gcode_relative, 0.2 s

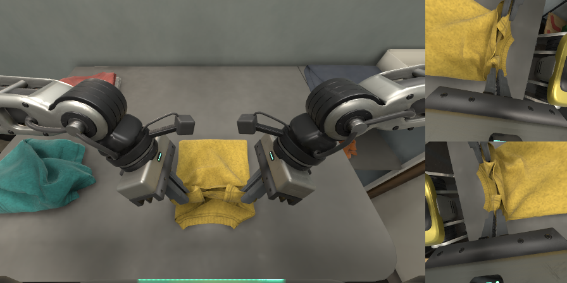R 239 -68 838, -19 42 -89, 98 1 -20, 4. L 238 59 837, -18 -42 -89, -98 0 20, 4. Base. Head 0 53. Camera 114 0 1172, 61 0 -79, 0 -100 0

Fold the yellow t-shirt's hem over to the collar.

T1 G91 G1 X-5.3 Y-0.1 Z-11.3 A0.0 B0.3 C0.0 S20.3
T2 G91 G1 X-4.3 Y-1.0 Z-11.4 A-0.5 B0.4 C0.0 S20.0
